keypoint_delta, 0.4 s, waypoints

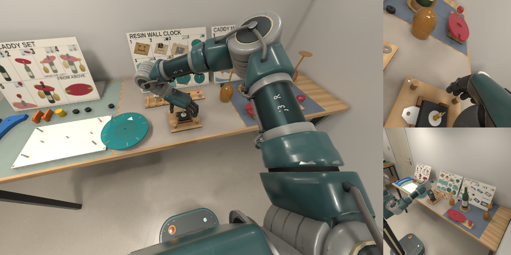R -40 430 420, 2 100 5, 100 -2 -1, 93, tips 15 -6 124, 21 100 125, 4 104 125, -12 103 121, -28 99 105. Base. Head -14 53. Camera 492, 0 80 60, 100 0 0

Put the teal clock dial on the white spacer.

R497483468498480522416509512t500523500i500479500m500479500r500479500l500481504 E501500
